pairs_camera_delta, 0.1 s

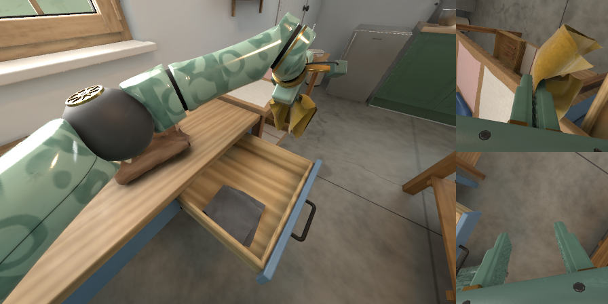R 499 -137 293, 5 46 88, 99 -13 2, 51. L 197 -164 441, 48 6 87, -39 91 16, 3. Base. Head -6 46. Camera 1129, 0 -70 -72

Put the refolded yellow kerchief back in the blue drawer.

R: position x=+0 y=+0 z=+0 | L: position x=+8 y=+7 z=+19 rotation rx=+1.8 ry=+1.0 rz=-1.0 grip=-3 | base forward=+0 left=+0 turn_left=+0.0
